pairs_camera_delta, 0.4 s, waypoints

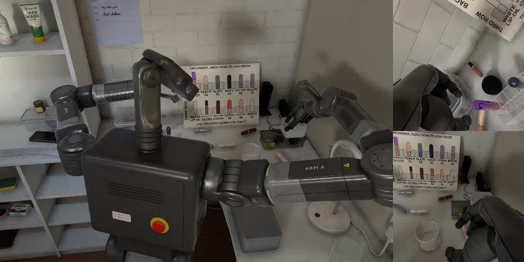R 314 -25 1034, -48 64 61, 26 -56 79, 20, tips 15 22 124, 15 71 125, 6 44 74, -10 40 66, -21 39 60. L -201 -71 1298, -30 75 59, -11 59 -80, 19, tips 15 -23 124, 15 -71 126, 7 -43 74, -10 -40 66, -22 -39 59. Base. Camera 862, -1 -82 -58

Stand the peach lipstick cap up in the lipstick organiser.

R: position x=+0 y=+0 z=+0 rotation rx=+0.0 ry=+0.0 rz=-0.1 grip=-1 thumb thumb_x=+0 thumb_y=+0 thumb_z=+0 index index_x=+0 index_y=+0 index_z=+0 middle middle_x=+0 middle_y=+0 middle_z=+0 ring ring_x=+0 ring_y=+0 ring_z=+0 little little_x=+0 little_y=+0 little_z=+0 | L: position x=-64 y=+21 z=+17 rotation rx=+0.4 ry=-15.1 rz=-22.3 grip=-1 thumb thumb_x=+0 thumb_y=+0 thumb_z=+0 index index_x=+0 index_y=+0 index_z=+0 middle middle_x=+0 middle_y=+0 middle_z=+0 ring ring_x=+0 ring_y=+0 ring_z=+0 little little_x=+0 little_y=+0 little_z=+0 | base forward=+0 left=+0 turn_left=+0.0
